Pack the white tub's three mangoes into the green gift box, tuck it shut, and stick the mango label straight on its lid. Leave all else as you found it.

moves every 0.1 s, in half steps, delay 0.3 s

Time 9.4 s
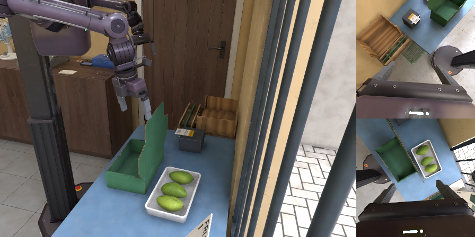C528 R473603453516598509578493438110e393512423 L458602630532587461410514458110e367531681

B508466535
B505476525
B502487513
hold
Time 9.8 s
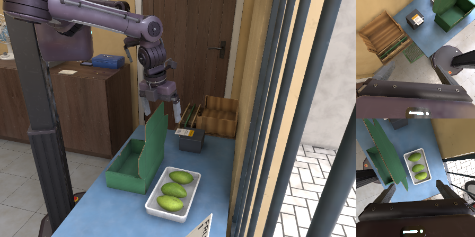C528 R492603449514598511586493449110e421512407 L454602623537587466417514446110e355531658

hold
hold
hold
hold
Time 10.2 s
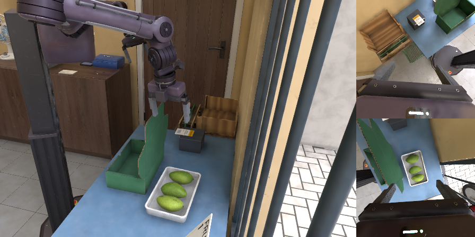C528 R499603449514598511588493454110e430511403 L452602620538587468420514442110e351531651

R502514478500516504460
R499524464503530506460
R497526462503534506460
R497526462501536508500
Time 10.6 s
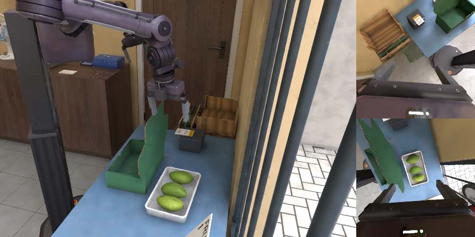C528 R499603449514598511587493452110e430512404 L452602621538586467419514442110e352531651

R499526464501536508464
R499528466501536506500
R499534466501536506500 L498500500
R499538468503534508500
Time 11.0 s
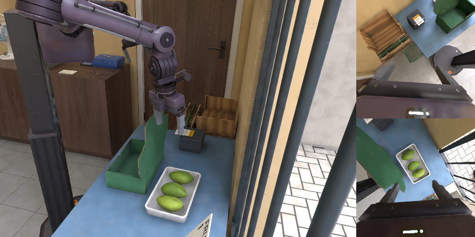C528 R499610440510599509572499430081e430512404 L452602621538586468419514442110e352531651

R498542474503534508500
R498544480501536506500
R499550484501536506507
R499558488503534508500
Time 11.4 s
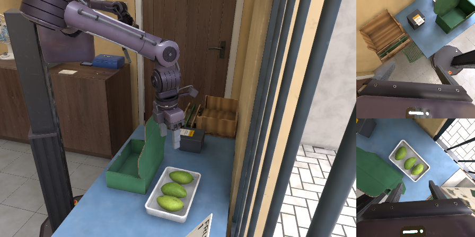C528 R499616434508599508553503415070e432514403 L452602621538586468419514442110e352531651

R497562492503534508500
R498566496501536508500
R498572502501536506500
R499576506501534506500
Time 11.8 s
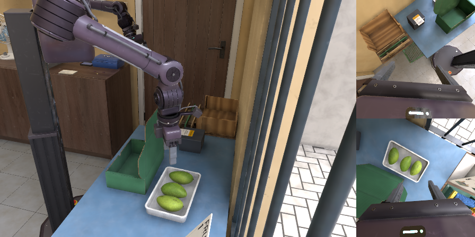C528 R500630430503600508524507403067e437519404 L452602621538586468419514442110e352531651

R499578506501534506500
R499578506501536506500
R499578508503534508500
R499578508503530506500
